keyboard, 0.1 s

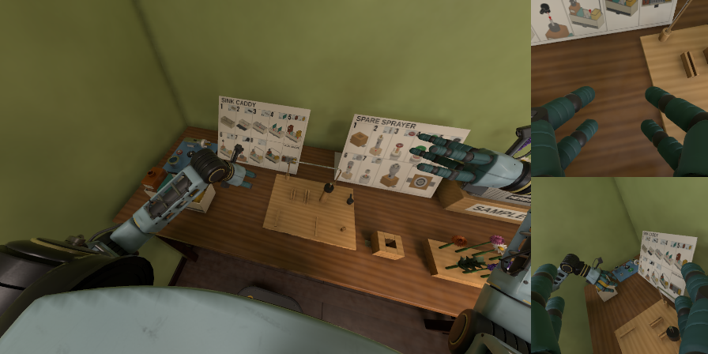R 347 276 275, -84 7 54, 52 41 75, 112, tips 19 -66 131, 19 66 131, -19 66 131, -19 -66 131. L -80 524 389, 28 84 47, 89 -4 -46, 46, tips 19 31 131, 19 -31 131, -19 -30 131, -19 30 131. Base. Camera 696, 0 80 60, 100 0 0

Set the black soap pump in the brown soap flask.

L> d24 s1 i1 e1 l1 z2
